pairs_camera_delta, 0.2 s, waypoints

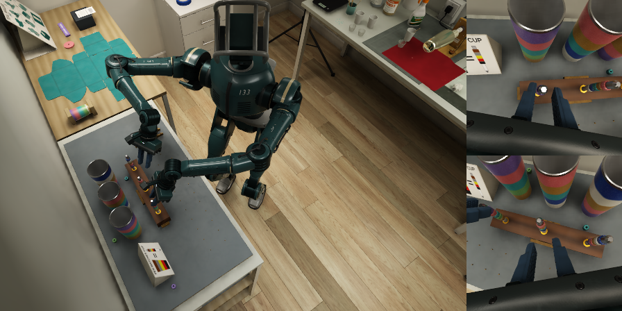R -363 31 1273, -24 83 50, -88 -41 26, 26. L -312 172 1217, -49 59 64, -31 -81 51, 25. Base. Camera 1287, -1 -54 -84

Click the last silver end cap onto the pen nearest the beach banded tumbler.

R: position x=+1 y=+0 z=+0 | L: position x=+17 y=-21 z=+0 rotation rx=-0.7 ry=-1.0 rz=+4.2 | base forward=+0 left=+0 turn_left=+0.0
